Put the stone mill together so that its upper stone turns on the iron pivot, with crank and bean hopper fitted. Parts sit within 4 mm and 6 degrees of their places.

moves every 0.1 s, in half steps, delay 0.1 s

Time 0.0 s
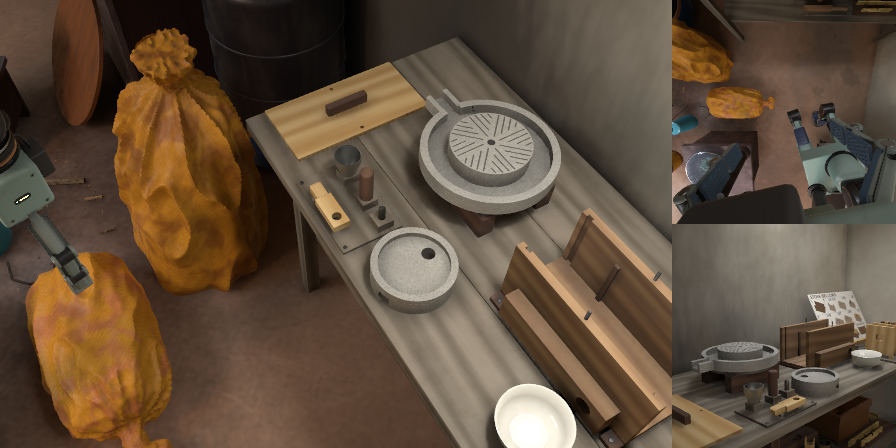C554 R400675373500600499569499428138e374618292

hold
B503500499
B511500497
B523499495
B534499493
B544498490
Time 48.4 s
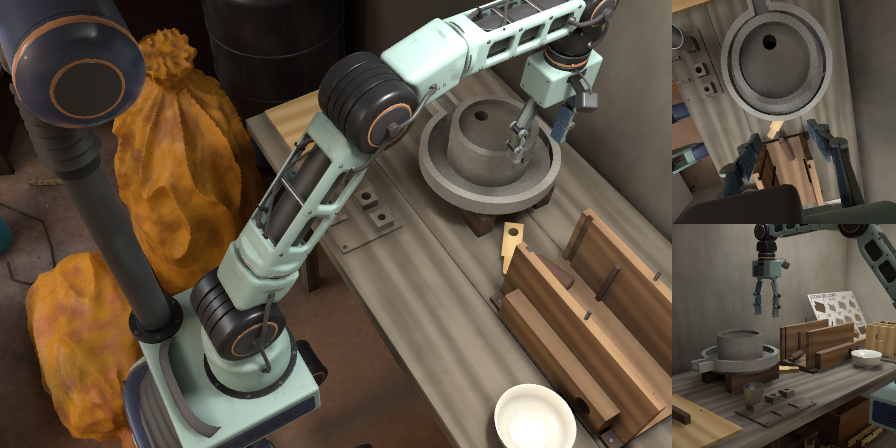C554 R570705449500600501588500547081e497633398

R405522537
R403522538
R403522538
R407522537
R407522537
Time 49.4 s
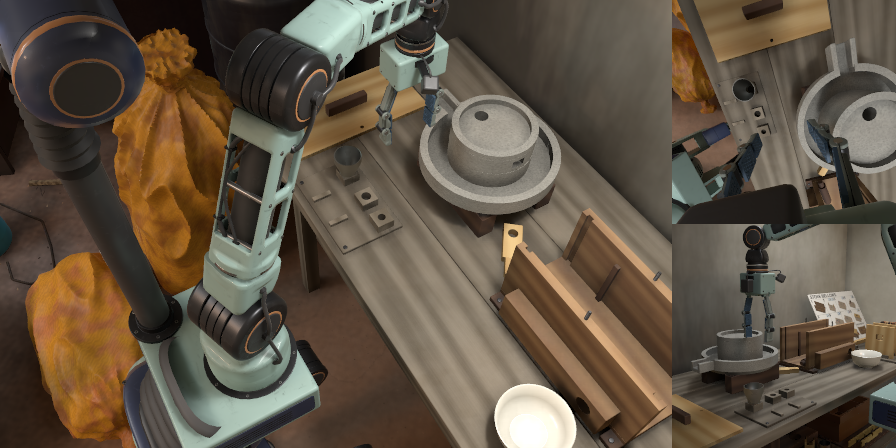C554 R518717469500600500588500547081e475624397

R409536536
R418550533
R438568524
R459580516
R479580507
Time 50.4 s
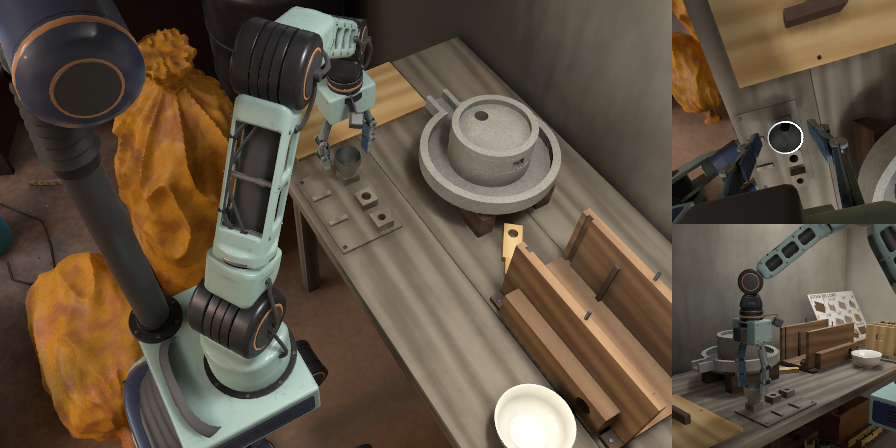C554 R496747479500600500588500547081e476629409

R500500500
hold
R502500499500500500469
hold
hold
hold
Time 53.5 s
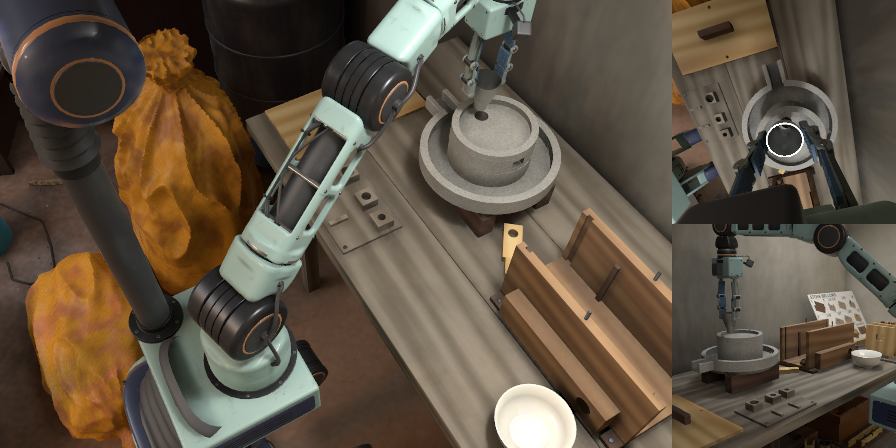C554 R559704484499600500588501547055e503648419

hold
hold
hold
R499508498
R499518496
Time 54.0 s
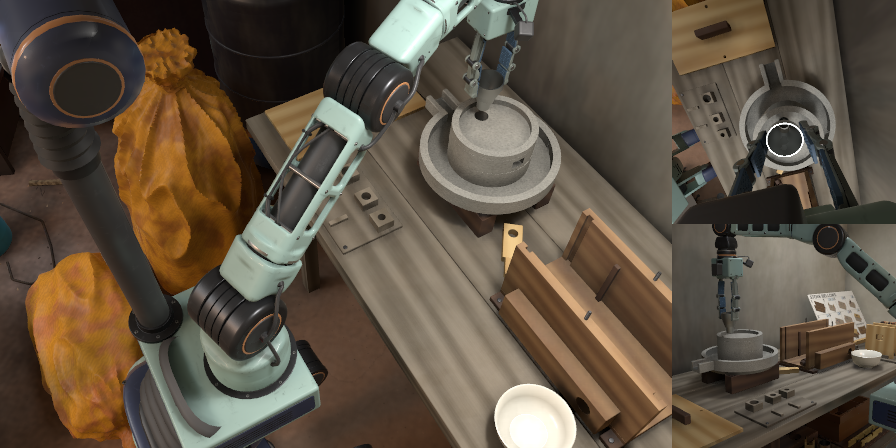C554 R559704484500600500588500547055e503648419

R501522496
R499522498
R500524500
R500524500
R500526500
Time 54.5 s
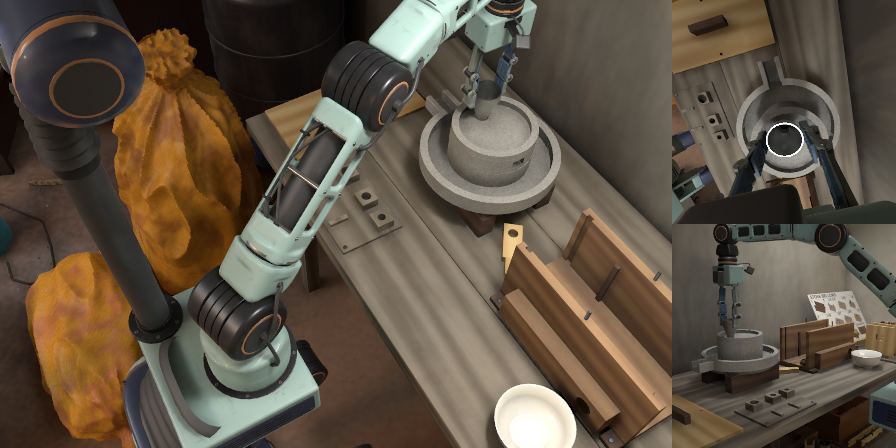C554 R559711484500600500588500547055e502647417

R500524500
R500514500
hold
hold
R500500500500500500529
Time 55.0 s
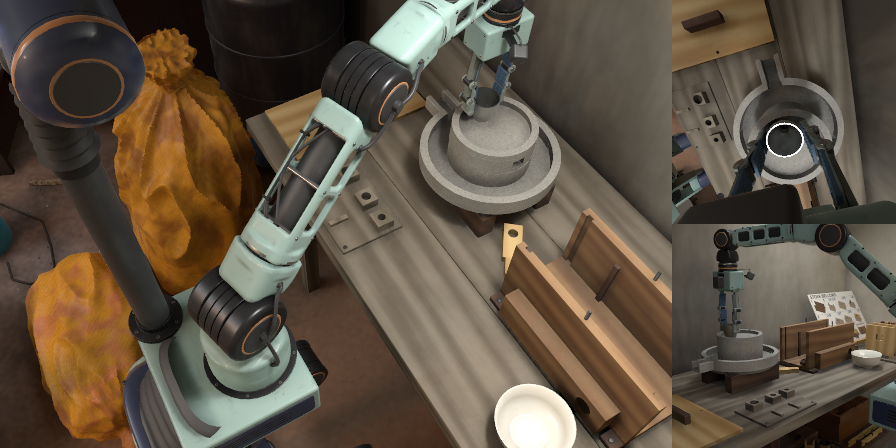C554 R559714484500600500588500547055e502646417

hold
hold
R500500500
hold
hold
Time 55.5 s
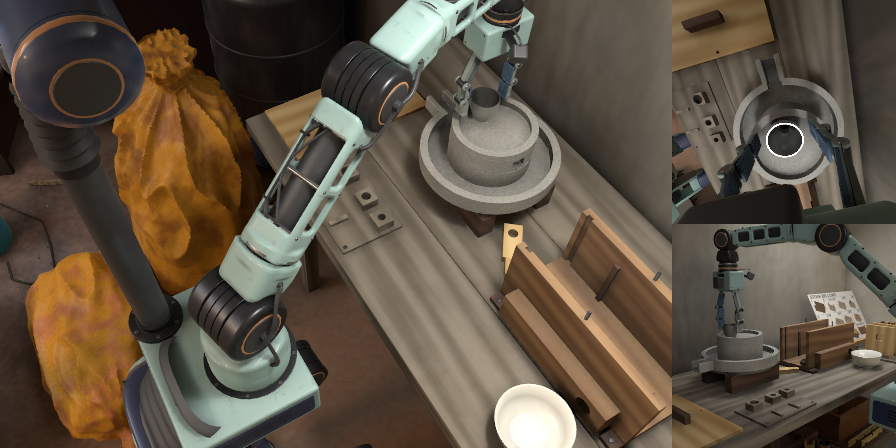C554 R559714484500600500588500547084e502646417

R500486500
R500464500
R492442496
R477430487
R457434476
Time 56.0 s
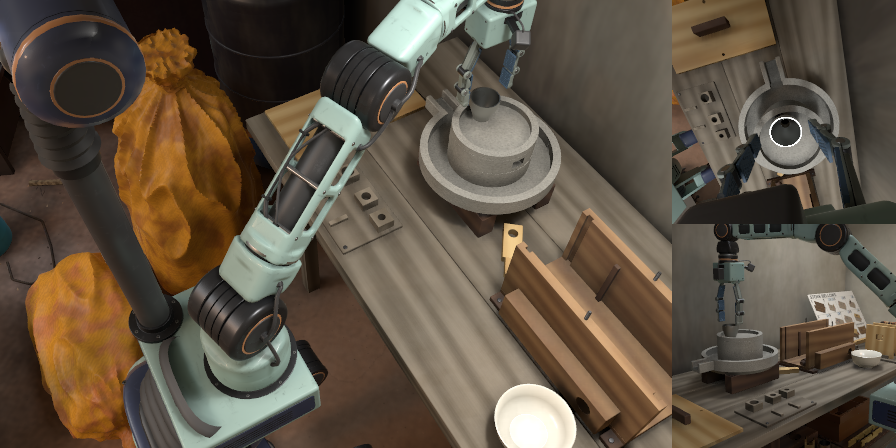C554 R557703482500600501588500547084e501644416

R439456467
R436474466
R446484471
R469492483
R487496494
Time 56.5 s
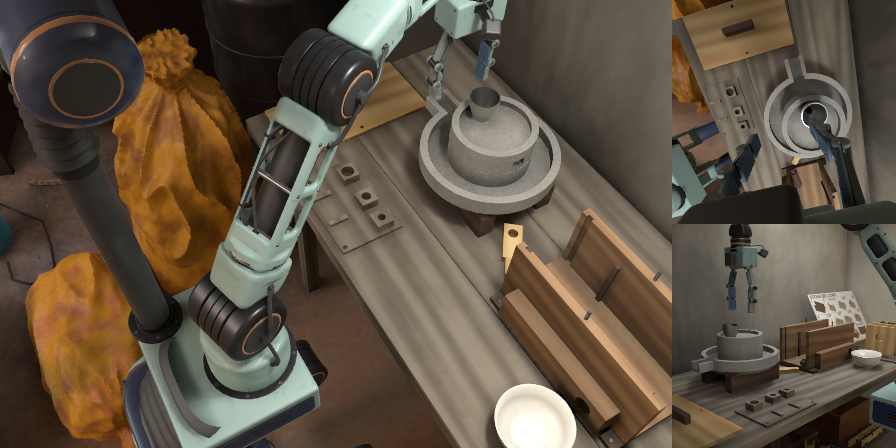C554 R543695475500600501588499547084e489632406

hold
hold
hold
R511502482499506503468
R523502461499512503500
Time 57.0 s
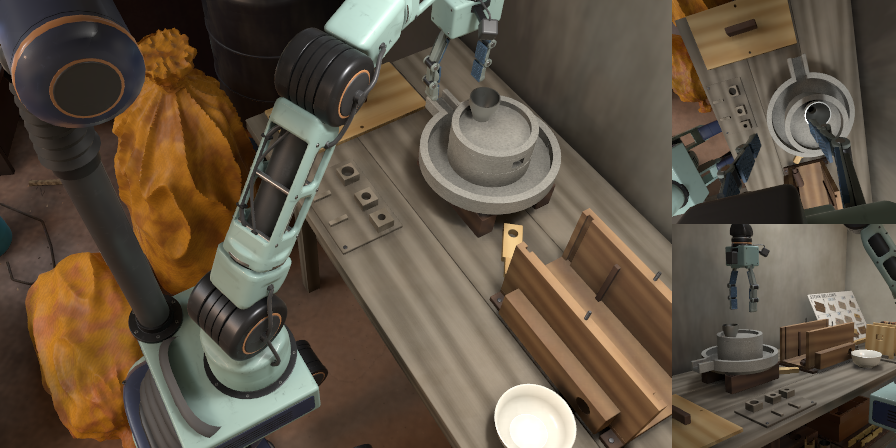C554 R544696473499600500589501546084e490632405

R535504440499518503500
R542508428500524500500
R547516419500528500500
R549518417500528500500
R551526416497530499500
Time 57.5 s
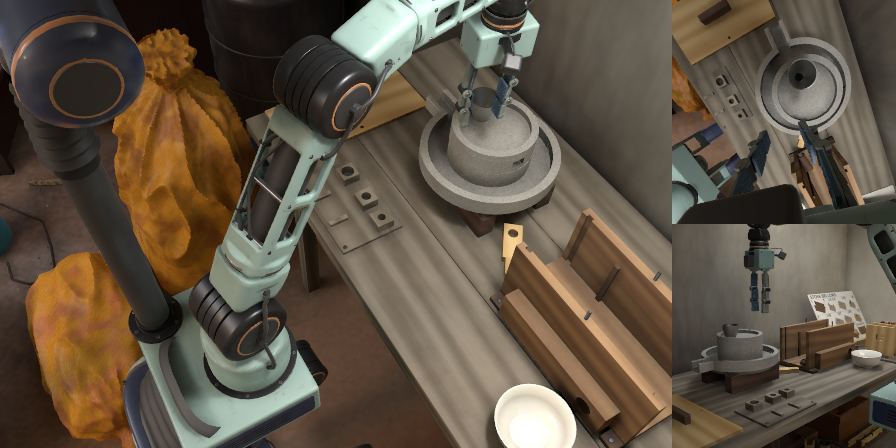C554 R555699454498600500597501525052e490629397

R549532419497532499500
R549544423498534501500
R548554428500534500500
R541566438499530498500
R533576452497528499500
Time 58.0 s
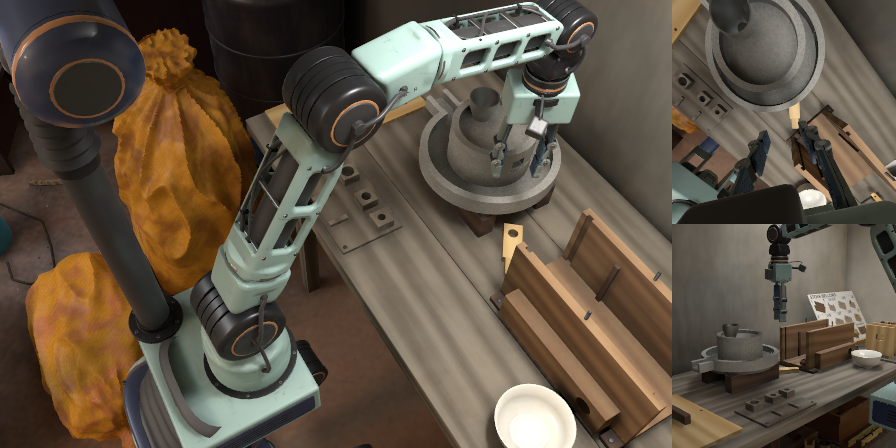C554 R567712434499600500600501494052e493629392

R526588464498522501500
R518594477500514500500
R510600486499508498500
R503598495499504498500
R501594497
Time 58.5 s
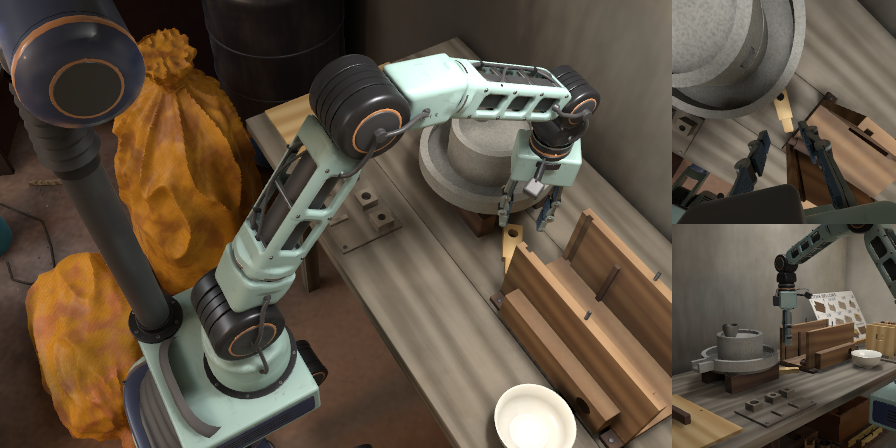C554 R572738428498600499598502481052e501633394

R500588500e524522522
R500572500
R498552501
R499526498
hold
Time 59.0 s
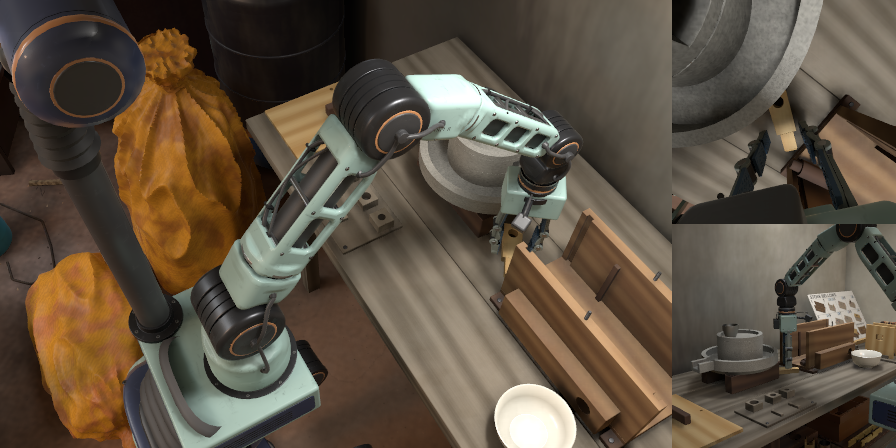C554 R572755428498600499598501481052e506638398

hold
hold
hold
R504514505500502500500
R505526509
R504530507
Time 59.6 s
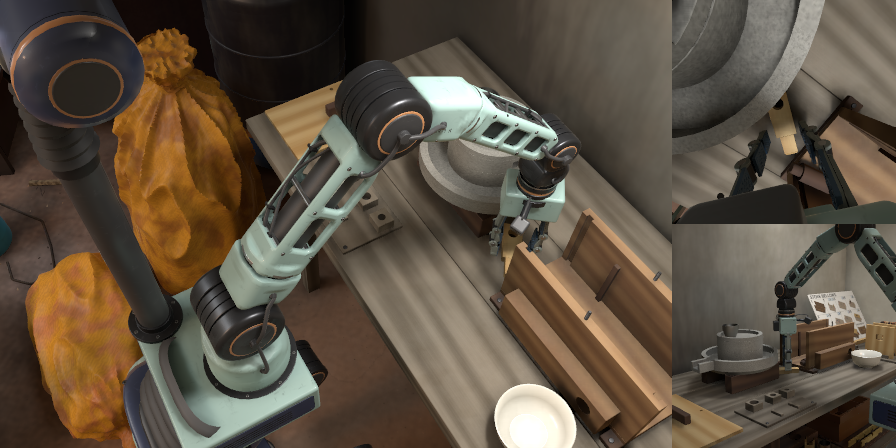C554 R572758429498600499598501480052e507640399

R501524502
R500514500
hold
hold
R500504500500500500490
R500504500500500500490
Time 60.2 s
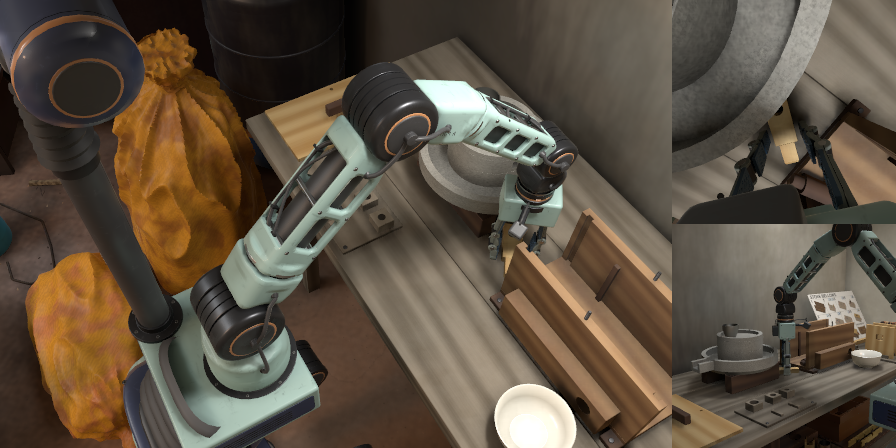C554 R573761429499600500598501480052e508641400

R500504500500500500490
R500504500500500500460
R500504500500500500490
R500504500500500500463
hold
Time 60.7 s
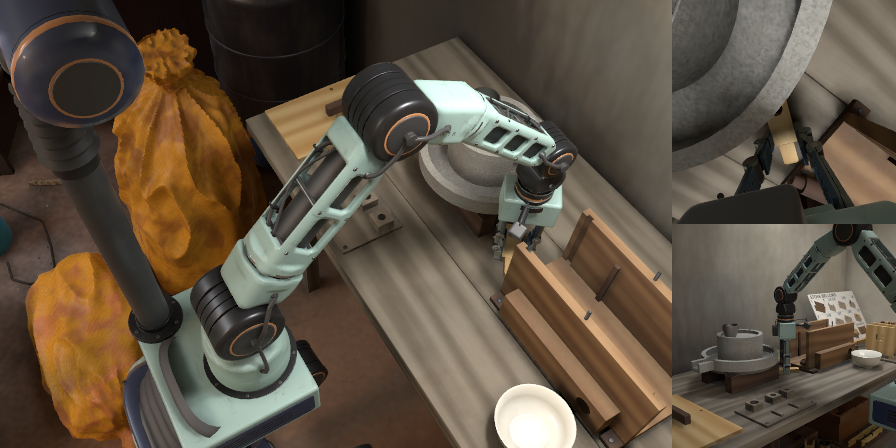C554 R573761429499600500598501481036e508640400

hold
R500504500500502500500
R500502500500508500500
R499500498500514500500
R499496498500522500500
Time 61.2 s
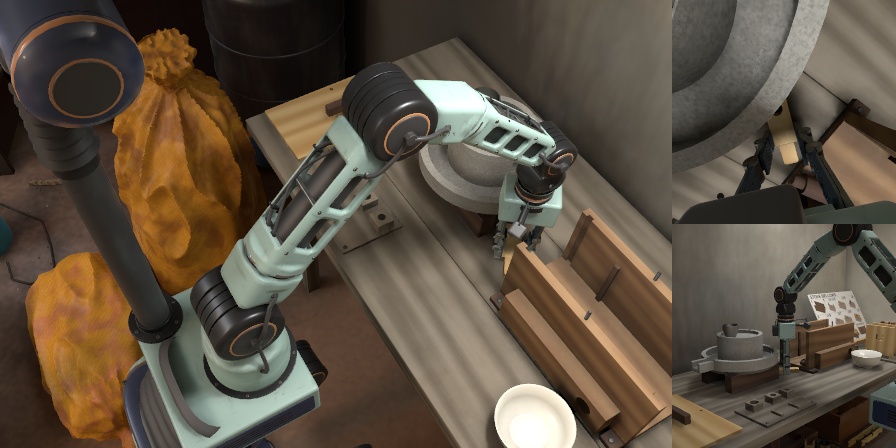C554 R573761429499600500597501477035e508640400

R497492497500530500500
R491488499500534500500
R486486496498534501500
R469476489498532501500
R454466481500526500500
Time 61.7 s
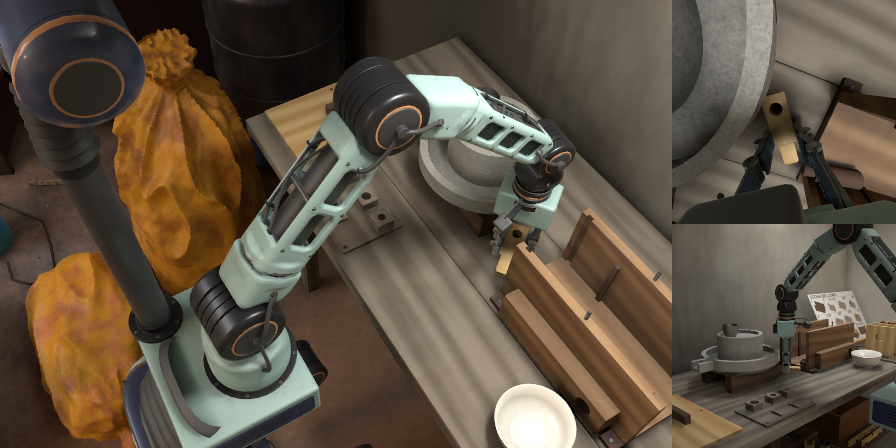C554 R570758428499600500586501450035e503637400

R436464472
R429472468501496502500
R431478468499480503500
R440480469499470503500
R451484472495466504500
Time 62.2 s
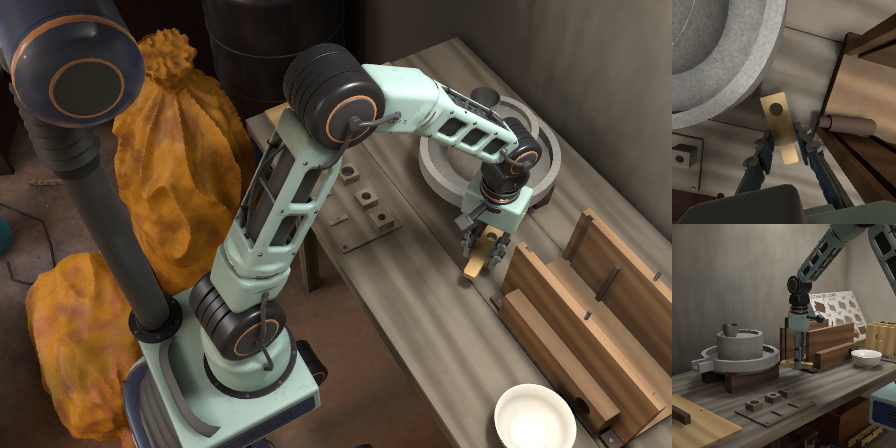C554 R552750420499600500587501451035e488626391

R461486477491464505500
R467488483489464506500
R472488486487466504500
R475488489484468503500
R476490491482468504500
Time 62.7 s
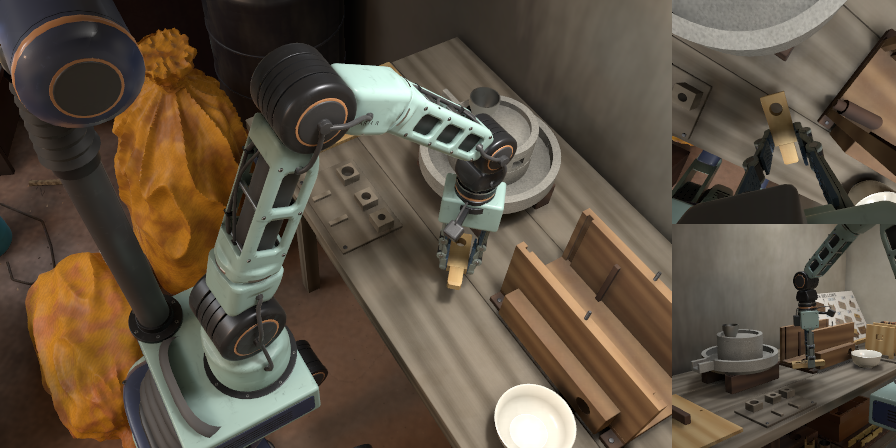C554 R543746415497600491598501481035e483624389

R477492493482468502500
R478492490479470500500
R477492493479472500500
R477494495477472499500
R477494495476474497500
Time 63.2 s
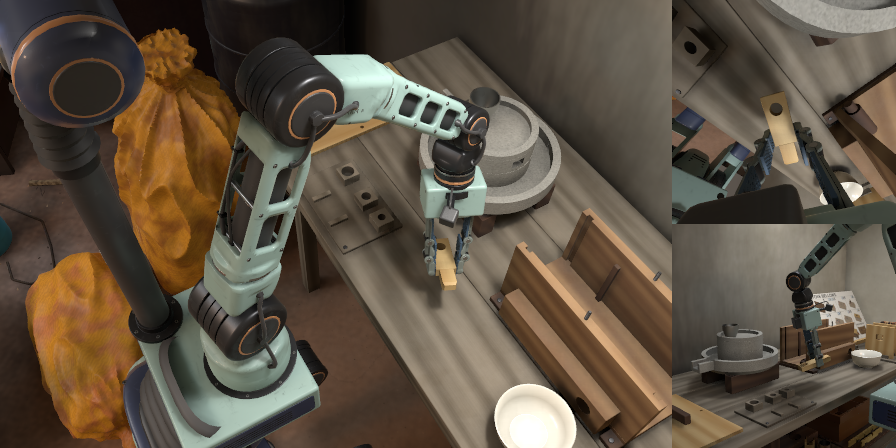C554 R536744413502596472599501510035e480623391

R477494495475474495500
R479494494475476493500
R480494496472478492500
R482496495472478490500
R482498495472478490500
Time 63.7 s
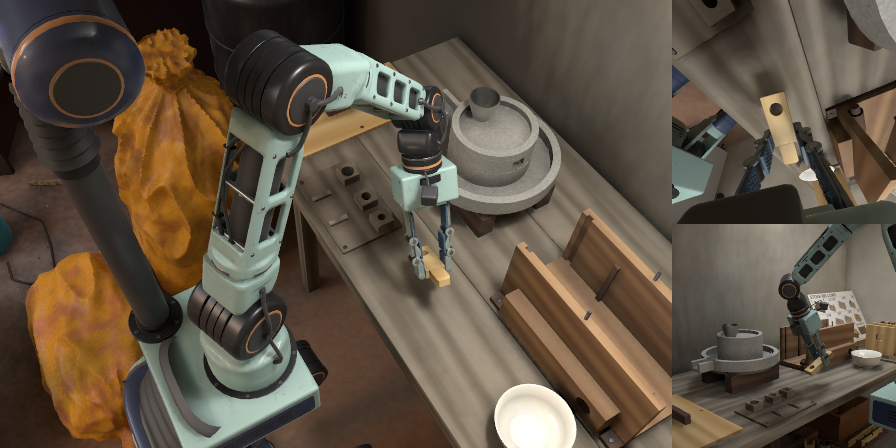C554 R531742411516586451594501533035e477624397

R482498497474478490500
R482498497473480488500
R482500495472482486500
R484502497474482483500
R487502498474482483500
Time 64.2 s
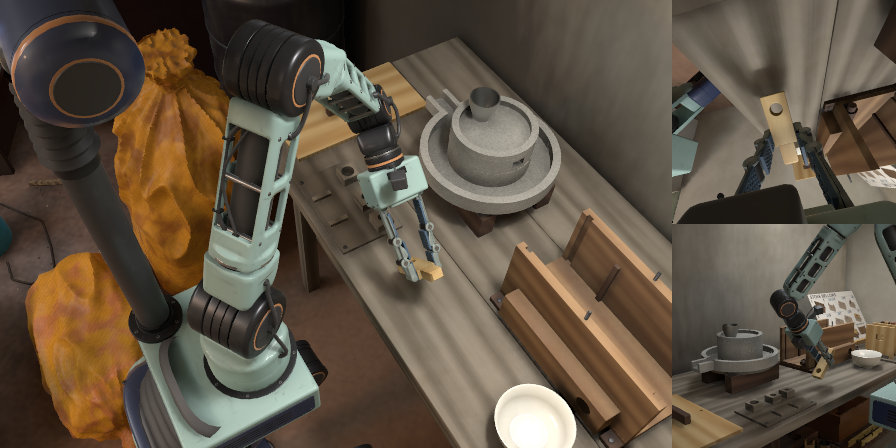C554 R526742410536567436587501550035e475628407

R487502498474484483500
R488506495473486481500
R488508495472486480500
R491510499474486479500
R491510499474488479500
